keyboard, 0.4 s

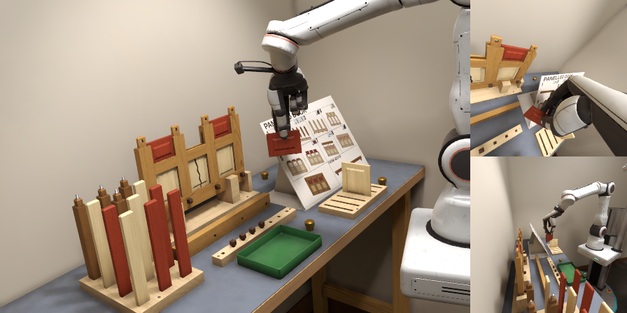R 99 345 1266, 3 100 -2, 8 1 100, 3, tips 22 53 176, 34 76 179, 10 77 178, -14 60 80, -31 60 72. Base. Camera 610, -3 30 95, 99 11 0

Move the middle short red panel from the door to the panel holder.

> d84 f74 s3 e21 l1 x3
